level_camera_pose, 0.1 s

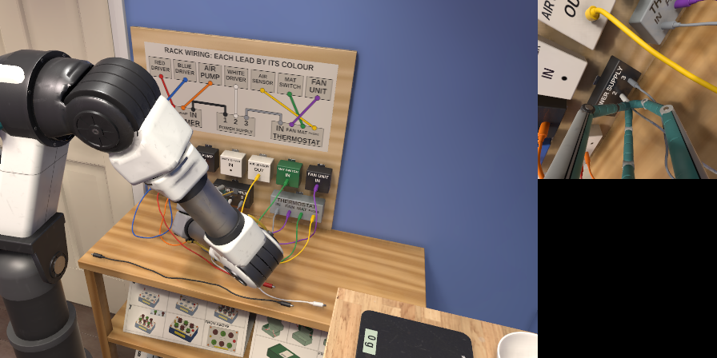R -105 792 1200, 22 56 80, -15 83 -54, 0, tips 0 2 198, 4 6 201, -5 6 201. Base. Camera 1629, 2 50 87, 100 -4 0
R474698550522556580485583446000t500500500i500500500m500500500 B500500500

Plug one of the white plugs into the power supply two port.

R475697553522556580485583446061t500528486i461475476m539474475
